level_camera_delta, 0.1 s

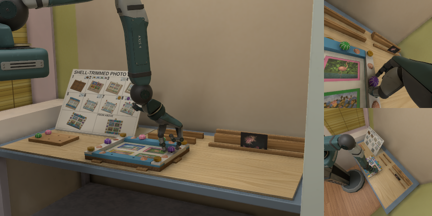R 28 401 1312, 1 100 -1, 91 0 41, 21, tips 15 21 124, 15 70 125, 7 44 74. Base. Camera 1259, 0 19 98, 100 1 0

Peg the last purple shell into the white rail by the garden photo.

R500500500500500500495t500505500i500495500m500500500 B500500500
